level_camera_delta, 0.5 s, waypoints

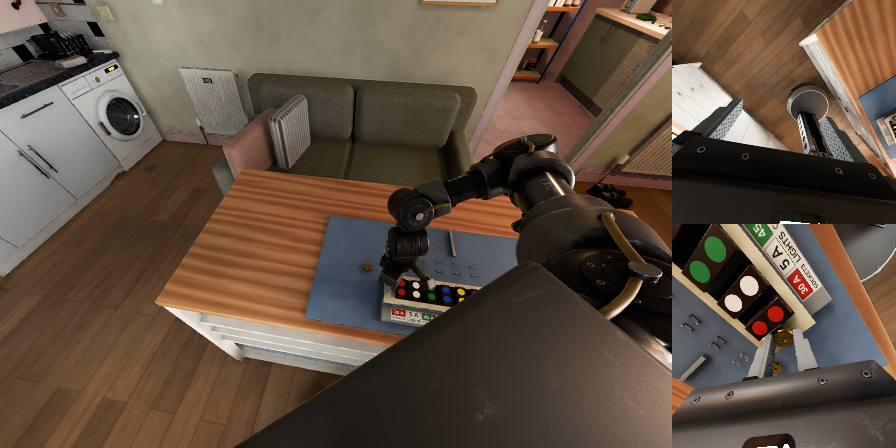R 160 657 328, 0 100 0, -61 0 -79, 26. L -577 172 79, 0 100 0, 88 0 48, 110. Base. Head -29 50. Camera 740, 0 76 64, 100 0 0

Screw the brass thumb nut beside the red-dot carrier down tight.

R500499500500561500474 L500500500 B500500500
